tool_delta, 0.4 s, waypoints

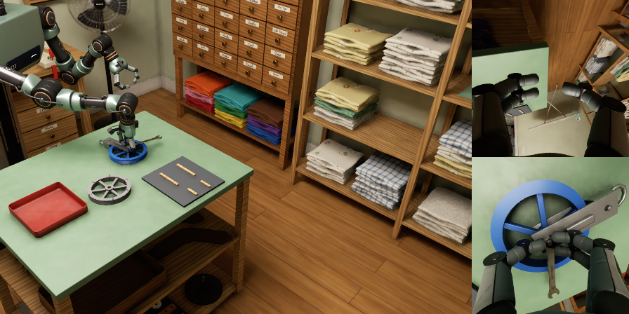R -420 1047 1605, -14 97 20, -57 -25 78, 9, tips 0 -15 130, 12 10 131, -12 12 130. L -467 952 2006, 54 83 -14, 64 -30 71, 32, tips 0 25 129, 12 -24 130, -12 -24 130. Base. Camera 1087, 2 56 83, 100 -4 0

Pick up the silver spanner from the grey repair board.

R500497502500495517491t500512494i500493497m500484486 L500500500500500500501t500500500i500499500m500499500 B500500500
